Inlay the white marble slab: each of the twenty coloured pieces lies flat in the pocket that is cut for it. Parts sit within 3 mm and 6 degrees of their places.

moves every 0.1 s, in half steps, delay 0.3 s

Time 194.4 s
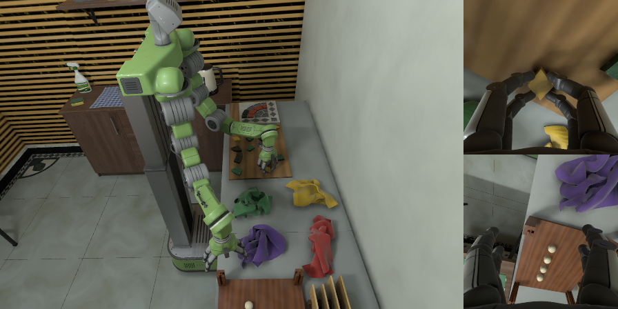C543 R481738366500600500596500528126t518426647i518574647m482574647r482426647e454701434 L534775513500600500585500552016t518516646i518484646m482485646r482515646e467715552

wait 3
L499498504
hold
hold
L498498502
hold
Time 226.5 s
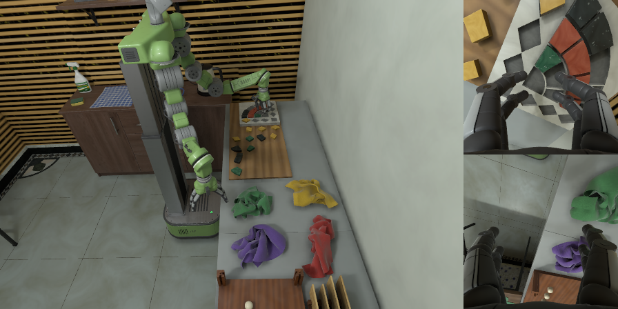C543 R462738432500600500596500528126t518426647i518574647m482574647r482426647e434701500 L538763640500600501456499590042t518529646i518471646m482472646r482529646e462712636

L485500390498590502500
L485504390498590502500
L486510393498590500500
L485520401498584500500
L487524415498572500500
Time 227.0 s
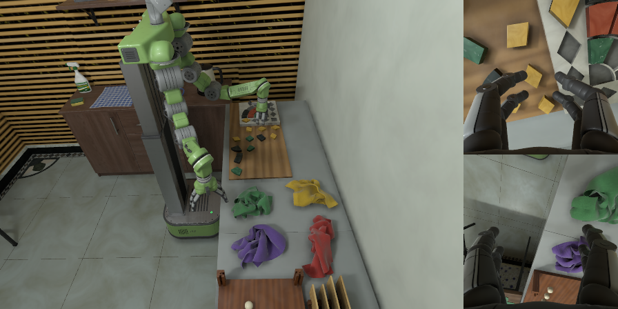C543 R462738432500600500596500528126t518426647i518574647m482574647r482426647e434701500 L534763609500600501539499592042t518529646i518471646m482472646r482529646e459712626

L490522444498548500500
L494520473498526500500
L497510491
L498502500
hold
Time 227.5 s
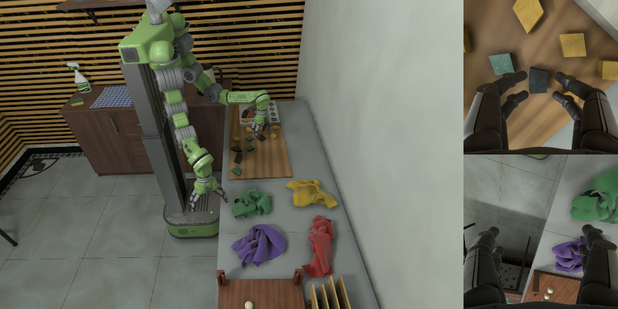C543 R462738432500600500596500528126t518426647i518574647m482574647r482426647e434701500 L531769587499600501586500551042t518529646i518471646m482472646r482529646e460710617

L498500502500500500500
hold
hold
L500508502
L500518500498498500500
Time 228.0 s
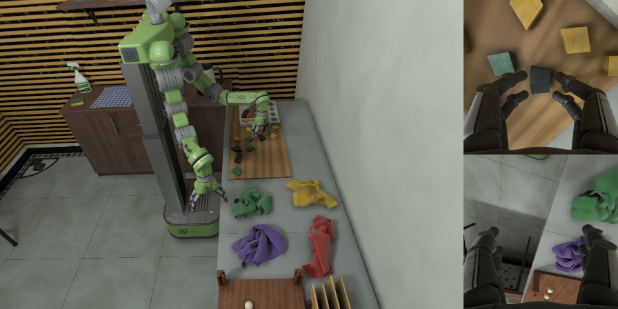C543 R462738432500600500596500528126t518426647i518574647m482574647r482426647e434701500 L531770586500600501587500549042t518529646i518471646m482472646r482529646e460710616

L498522500
L498518500
hold
L498500502
hold
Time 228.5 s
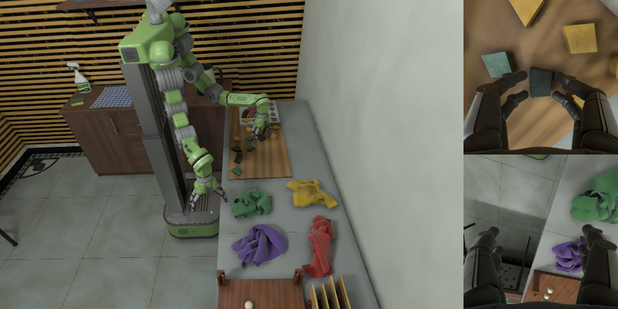C543 R462738432500600500596500528126t518426647i518574647m482574647r482426647e434701500 L531774585499600500587501549042t518529646i518471646m482472646r482529646e461711616

Lt500498500i500502500m500502500r500498500
Lt500496500i500505500m500504500r500495500
Lt500496500
Lt500496500i500505500m500504500r500496500
Lt500499500i500501500m500501500r500499500
Lt500497499i500506498m500505499r500494498
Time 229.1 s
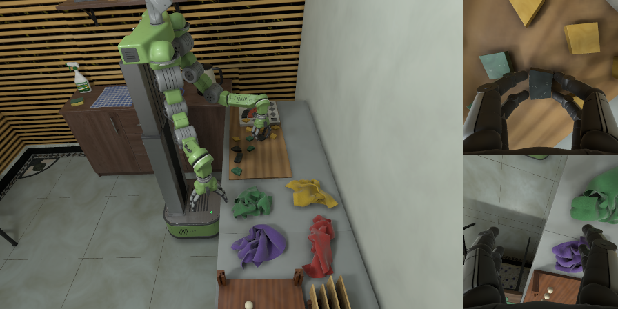C543 R462738432500600500596500528126t518426647i518574647m482574647r482426647e434701500 L531775585500600500587500550038t518527646i518473646m482473646r482527646e460711616

Lt500493498i500511497m500511497r500489497
Lt500491497i500514496m500513496r500486496
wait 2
L500480502
L499462504
L498452512500504500500
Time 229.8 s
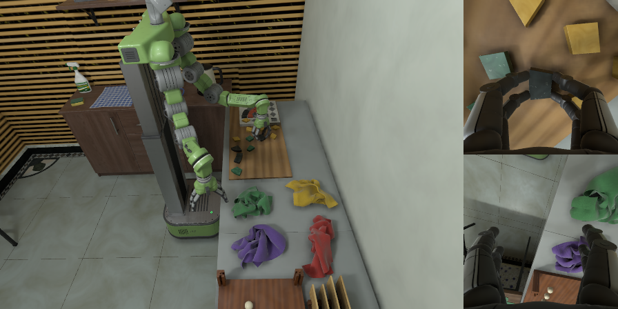C543 R462738432500600500596500528126t518426647i518574647m482574647r482426647e434701500 L531775585500600500587500550033t518524646i518476646m482476646r482524646e460711616

L498454526502512500500
L499464557500530500500
L498476589500546500500
L499488609500556500500
L500496619502562500500
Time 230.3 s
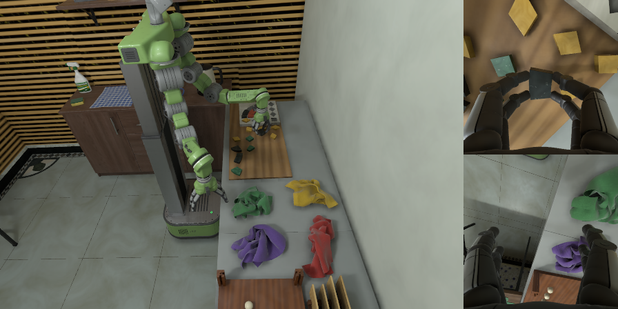C543 R462738432500600500596500528126t518426647i518574647m482574647r482426647e434701500 L532765589500600500590500543033t518524646i518476646m482476646r482524646e460710617

L500500621502564502500
L500500621502564502500
L500500621502564500500
L500498621500566498500
L498498621498566498500
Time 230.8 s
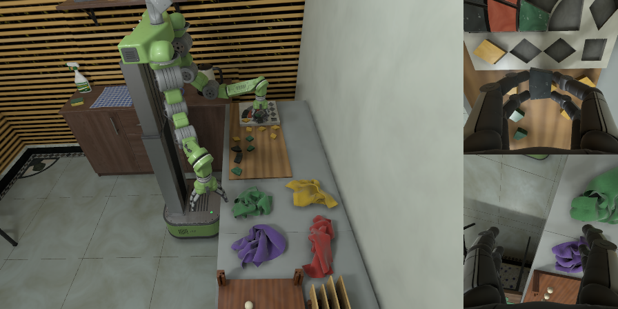C543 R462738432500600500596500528126t518426647i518574647m482574647r482426647e434700500 L532763619500600500599500490033t518524646i518476646m482476646r482524646e456711628

L500498621494564497500
L500502621489564492500
L500504621484564487500
L498508615484558485500
L497508601488550486500
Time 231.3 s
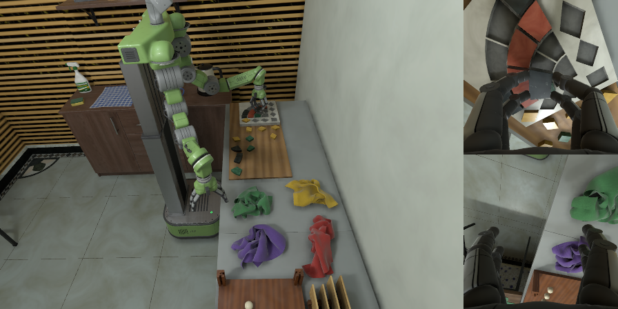C543 R462738432500600500596500528126t518426647i518574647m482574647r482426647e434700500 L532763652501600496576496435033t518524646i518476646m482476646r482524646e456709639

L498508566493534491500
L497508534499518496500
L498504512501508496500
hold
L498498500502500500500
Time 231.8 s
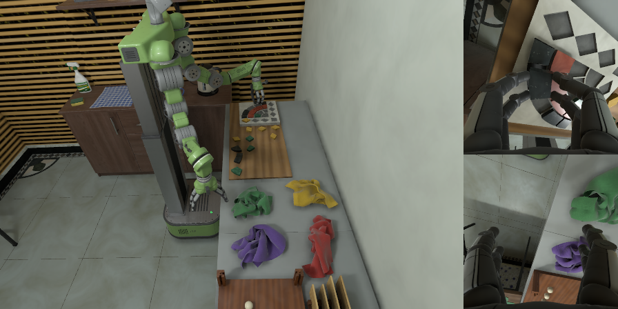C543 R462738432500600500596500528126t518426647i518574647m482574647r482426647e434700500 L533765676506598482540481410033t518524646i518476646m482476646r482524646e459705652

L498498500
hold
hold
L498502500
L496506497
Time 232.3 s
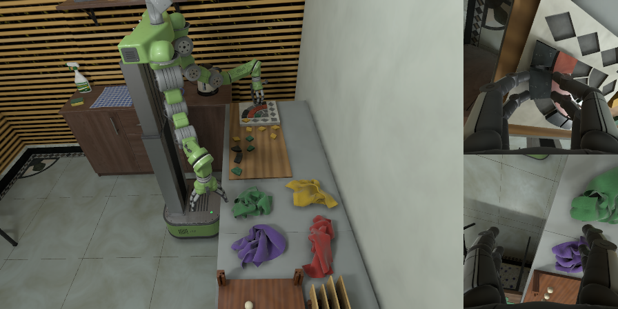C543 R462738432500600500596500528126t518426647i518574647m482574647r482426647e434701500 L533766677507598483538482409033t518524646i518476646m482476646r482524646e460705653

L496506497
L498506500
L498508502
L498508502
L498506502
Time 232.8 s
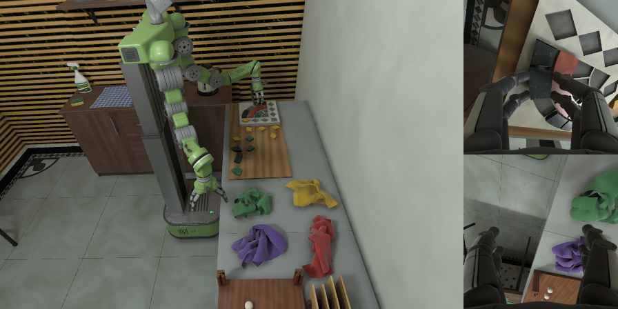C543 R462738432500600500596500528126t518426647i518574647m482574647r482426647e434701500 L532767676506598483538482409033t518524646i518476646m482476646r482524646e459706652

L498506500t500494498i500510497m500509497r500491497
L498504500t500498499i500503499m500503499r500497499
Lt500501500i500499500m500499500r500501500
Lt500501500i500499500m500499500r500501500
Lt500502500i500498500m500498500r500502500
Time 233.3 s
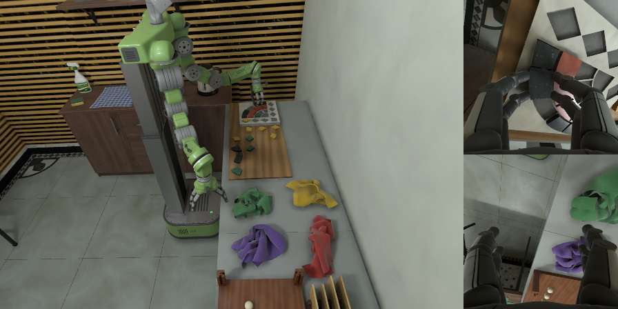C543 R462738432500600500596500528126t518426647i518574647m482574647r482426647e434701500 L532769676506598483538482409033t518525646i518476646m482476646r482524646e459706652

Lt500502500i500498500m500498500r500502500
Li500497500m500498500r500502500
Lt500502500m500498500r500502500
Lr500502500
hold
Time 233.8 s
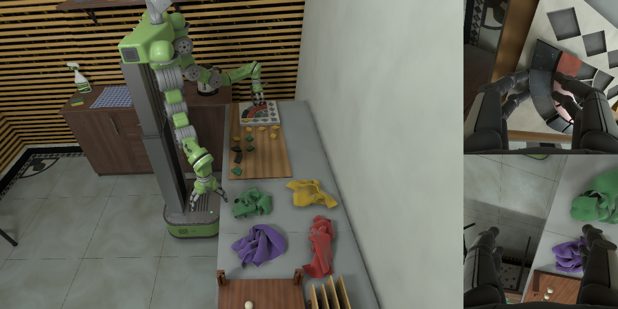C543 R462738432500600500596500528126t518426647i518574647m482574647r482426647e434701500 L532769676507598483538482409039t518528646i518472646m482472646r482527646e459706652

hold
L498488502
L498478500
L496472489502498500500
L492472474508496503500i500501500r500499500
L483480441517490509500t500496500i500506499m500505499r500494499
L476486407523484512500t500501500i500501500m500499500r500500501
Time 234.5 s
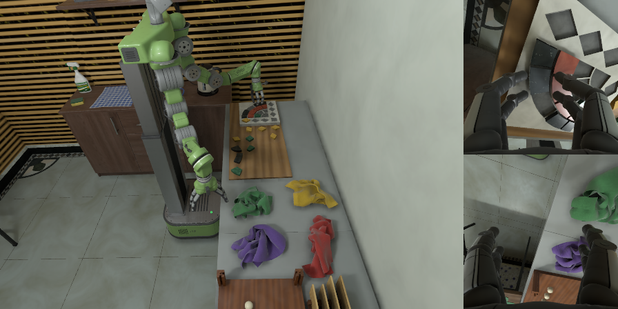C543 R462738432500600500596500528126t518426647i518574647m482574647r482426647e434701500 L532766676507598483538482409042t518529646i518471646m482471646r482529646e459706652

L469494386519480509500t500501501i500499501m500499501r500501501
L466498377511476506500i500497501m500498501
L465500375503476505500
L464500377500476502500
L464500377498476502500
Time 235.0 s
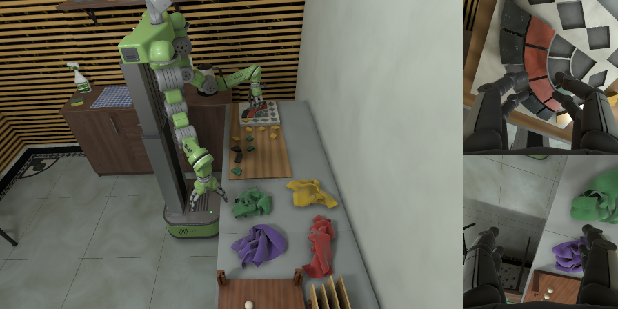C543 R462738432500600500596500528126t518426647i518574647m482574647r482426647e434701500 L526763655501600499551498414041t518529647i518472647m482471646r482528647e452709641

L464500377498476502500
L465500375498478500500
L465500375498478500500
L465500375498476502500
L465500375498476502500
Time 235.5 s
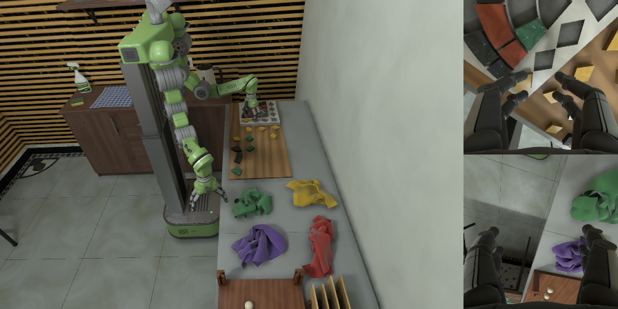C543 R462738432500600500596500528126t518426647i518574647m482574647r482426647e434701500 L517762621500600501569500428042t518529647i518471647m482471647r482528647e442712631

L465500375496476501500
L464500377496476499500
L464498377498476500500
L465500375498478502500
L465504373496478501500
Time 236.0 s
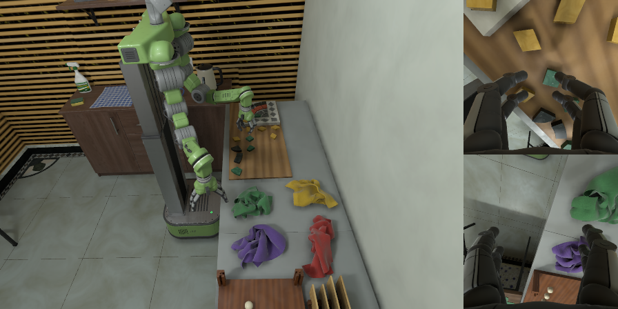C543 R462738432500600500596500528126t518426647i518574647m482574647r482426647e434701500 L508763587500600501583500445042t518529647i518471647m482471647r482528647e441714623

L465508375496476499500
L467516386498478500500
L473522401498482500500
L482522432496488499500
L489520466496492499500
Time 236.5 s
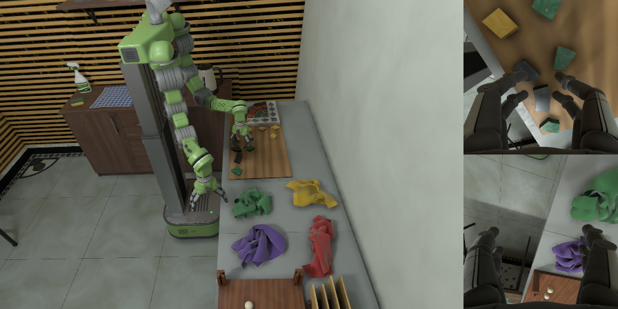C543 R462738432500600500596500528126t518426647i518574647m482574647r482426647e434701500 L498764553500600501593500464042t518529647i518471647m482471647r482528647e445712609

L496512489
hold
hold
L498498502
L498500500
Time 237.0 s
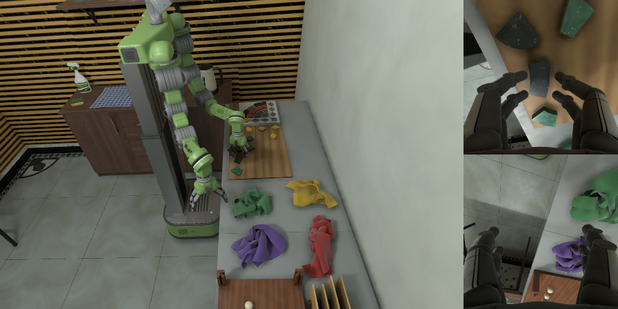C543 R462738432500600500596500528126t518426647i518574647m482574647r482426647e434701500 L495769540500600500596500472042t518529647i518471647m482471647r482528647e447711600

L496510499500502500500
L492520501
L493522503500502500500
L497518504
L498510502
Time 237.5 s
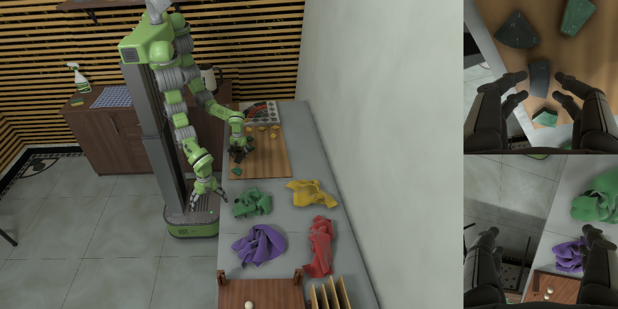C543 R462738432500600500596500528126t518426647i518574647m482574647r482426647e434701500 L495771540500600500596500471042t518529647i518471647m482471647r482528647e447711600

L498504502
L498500502498500500500
L498498502t500496500i500503500m500503500r500496500
Lt500494500i500506500m500505500r500494500
L500498502t500494500m500505500r500494500
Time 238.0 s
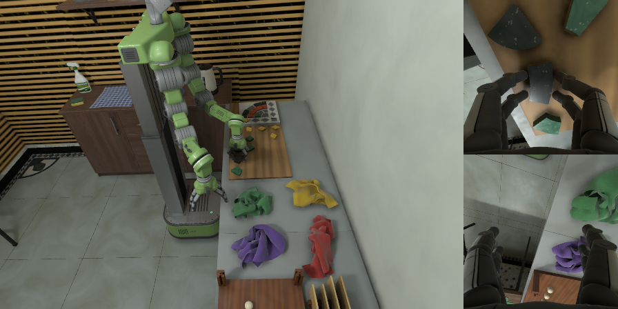C543 R462738432500600500596500528126t518426647i518574647m482574647r482426647e434701500 L494775540500600500596500471042t518529647i518471647m482471647r482528647e446711601

Li500506500m500505500r500499500
Lt500496498i500506498m500505498r500494498
Lt500493497i500511496m500510497r500489496
Lt500489497i500515495m500514496r500484495
Lt500490497r500485495
Lr500486496
hold
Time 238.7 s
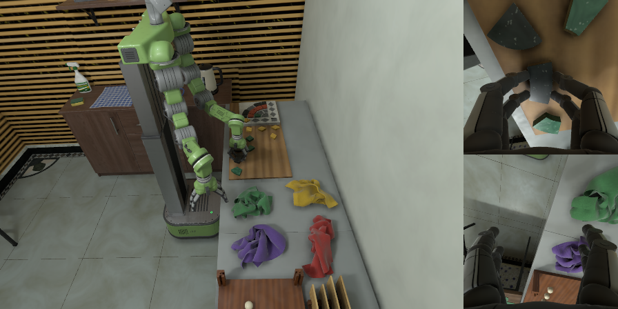C543 R462738432500600500596500528126t518426647i518574647m482574647r482426647e434701500 L494775540500600500596500471033t518524647i518475647m482475646r482524647e446712601

hold
L498480502
L497462504
L500452512500494500500
L504452529500484500500
L511462562500464500500
L520476596502444500500
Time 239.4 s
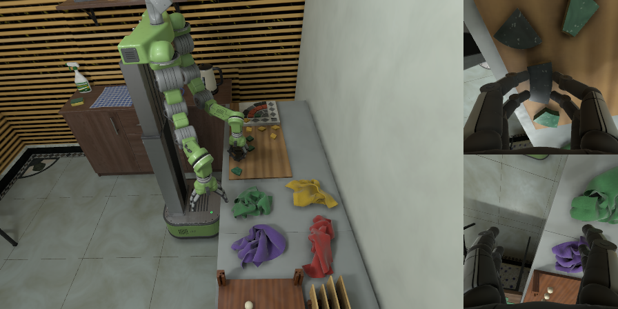C543 R462738432500600500596500528126t518426647i518574647m482574647r482426647e434701500 L494769540500600499596500471032t518524647i518476647m482475646r482524647e446711601

L524490619502430502500
L527498628502424502500
L526500632502422500500
L528500632502422500500
L530500634502420500500
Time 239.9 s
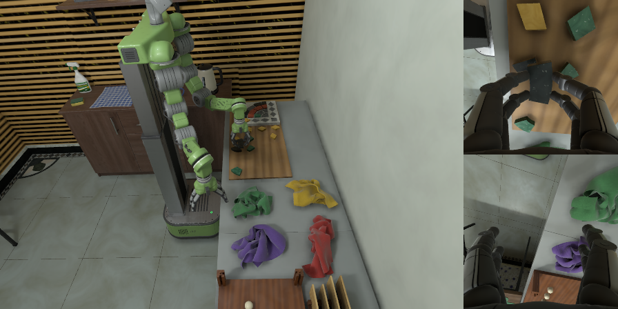C543 R462738432500600500596500528126t518426647i518574647m482574647r482426647e434700500 L499763562500600499599500517032t518524647i518476647m482475646r482524647e443714612

L530500632502420500500
L532502632502420500500
L532502632502420500500
L532500632502420500500
L535498631502422500500
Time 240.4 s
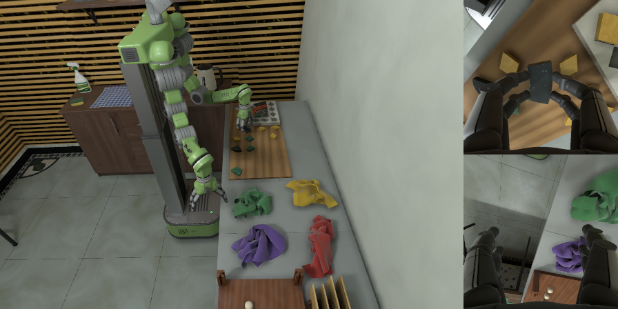C543 R462738432500600500596500528126t518426647i518574647m482574647r482426647e434700500 L507763597500600499562501578032t518524647i518476647m482475646r482524647e438718625

L532500634500422500500
L526500634496420497500
L517502636491420493500
L510504635486422488500
L501508628481428489500
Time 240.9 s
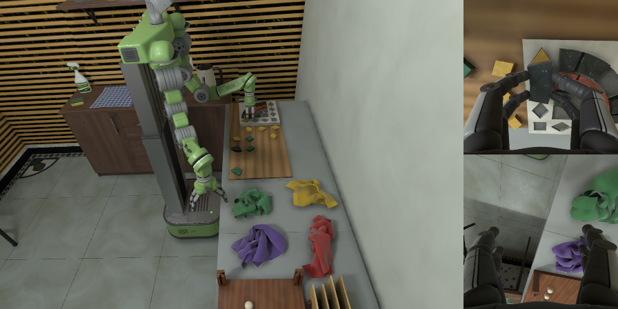C543 R462738432500600500596500528126t518426647i518574647m482574647r482426647e434701500 L517763632501600497493503600032t518524647i518476647m482475646r482524647e441718632

L495510611483438491500
L496510576490458497500
L498508540496476499500
L500502516
hold
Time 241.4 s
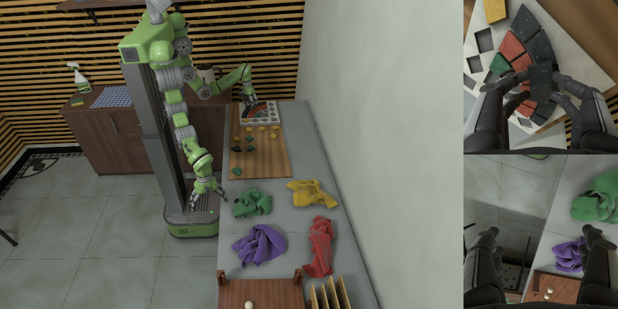C543 R461738432500600500596500528126t518426647i518574647m482574647r482426647e434700500 L519765664513598486435519574032t518524647i518476647m482475646r482524647e441719641

hold
hold
L498500502
L498504502
L498506502
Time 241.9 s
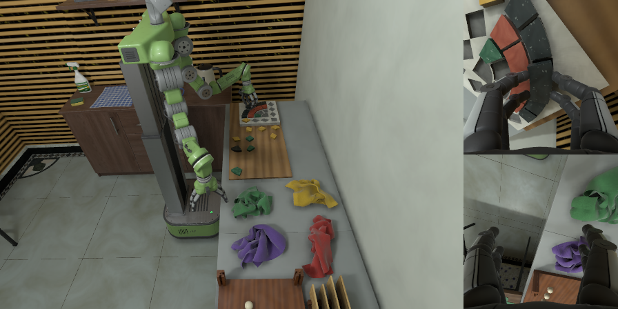C543 R462738432500600500596500528126t518426647i518574647m482574647r482426647e434701500 L519766667514598487431519569032t518524647i518476647m482475646r482524647e442719643

L496506501
L496506501
L498508502
L500508502
L498506502
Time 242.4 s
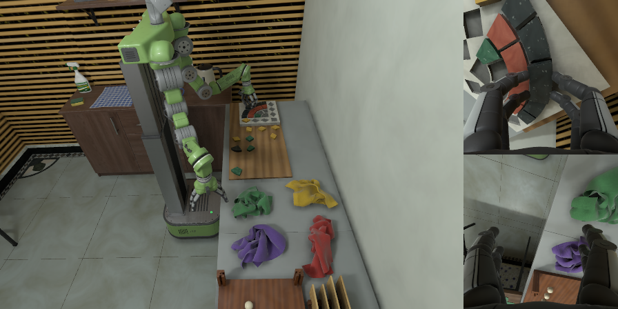C543 R462738432500600500596500528126t518426647i518574647m482574647r482426647e434701500 L518767667514598487431519569032t518524647i518476647m482475646r482524647e441720643

L498506502t500493498i500511497m500511497r500490497
Lt500498499i500504499m500504499r500496499
Lt500501500i500499500m500499500r500501500
Lt500501500i500499500m500499500r500501500
Lt500501500i500498500m500498500r500501500
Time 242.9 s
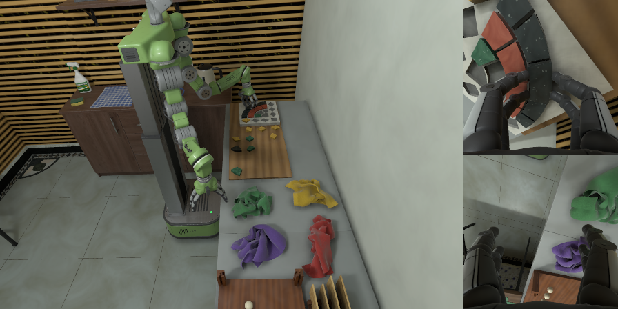C543 R462738432500600500596500528126t518426647i518574647m482574647r482426647e434701500 L518770668514598487431519569032t518524647i518475647m482475646r482524647e441720643

Lt500502500i500498500m500498500r500502500
Lt500505500i500496500m500496500r500504500
Lt500504500i500497500m500498500r500504500
hold
hold
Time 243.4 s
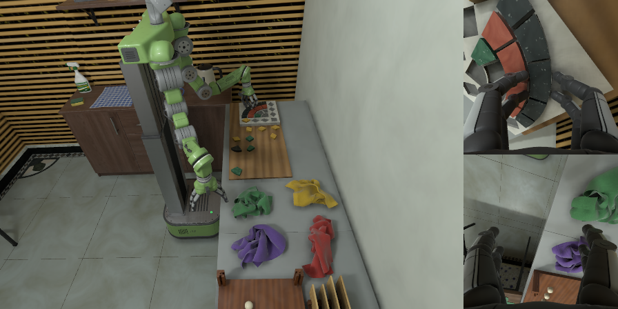C543 R462738432500600500596500528126t518426647i518574647m482574647r482426647e434701500 L518769668514598487431519569038t518527647i518473647m482472647r482526647e441720643

hold
Lt500501500
hold
Lt500501500
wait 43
L498490500
L498480500t500502500i500498500m500497500r500503500
L500474490504502503500
L500474474507508507500m500498500r500502500
L499480439514516512500
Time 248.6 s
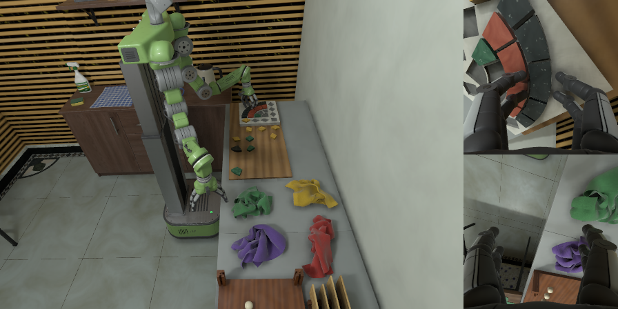C543 R462738432500600500596500528126t518426647i518574647m482574647r482426647e434701500 L518769667514598487431519569044t518530647i518470647m482471647r482530647e441720643

L500486405520526517500
L498492384516532515500
L491498373509534509500
L483500374503534505500
L475500375500536500500
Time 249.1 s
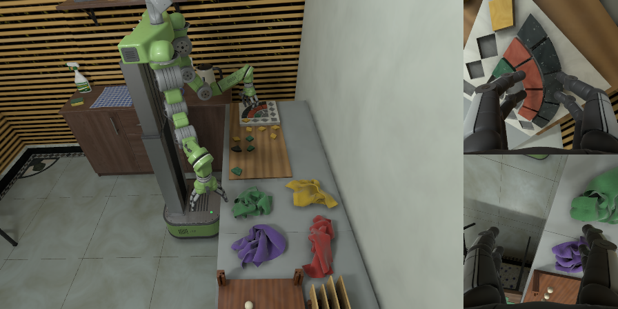C543 R462738432500600500596500528126t518426647i518574647m482574647r482426647e434701500 L518763655505600496438506578048t518532646i518468647m482468647r482532647e443719639

L473498376498536500500
L469500374496536501500
L471500374496536499500
L471500376498536500500
L471498374498534502500
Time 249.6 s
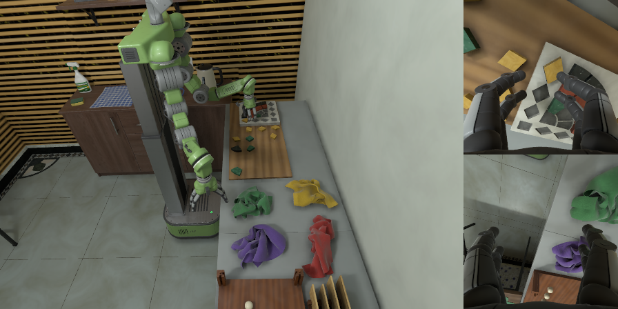C543 R462738432500600500596500528126t518426647i518574647m482574647r482426647e434701500 L514763621500600502467499594048t518532647i518468647m482468647r482532647e439719630

L473498374496534501500
L473500374496536499500
L473500374498536500500
L473498374498536500500
L475496373496536501500
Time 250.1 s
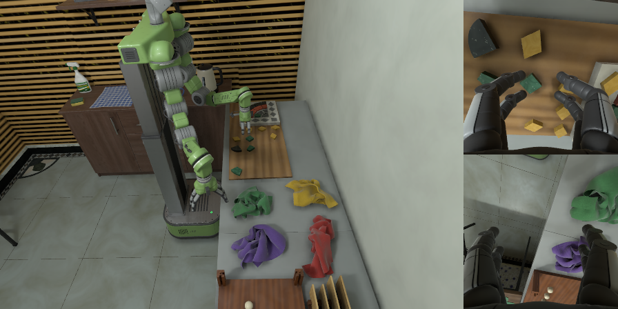C543 R462738432500600500596500528126t518426647i518574647m482574647r482426647e434701500 L506763586500600501499499600048t518532647i518468647m482468647r482532647e441718622

L475498375496534501500
L477498373496534499500
L477504373496536499500
L477508375496536499500
L478516383496532499500
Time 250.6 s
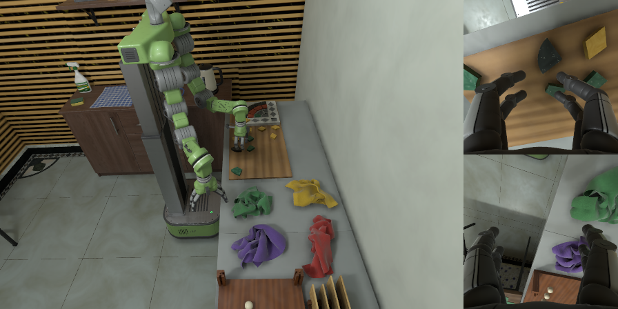C543 R462738432500600500596500528126t518426647i518574647m482574647r482426647e434701500 L499763551500600501532499595048t518532647i518468647m482468647r482532647e447714606

L481520398496528501500
L488522431496520501500
L495518467496510499500
L497510491
L500502500
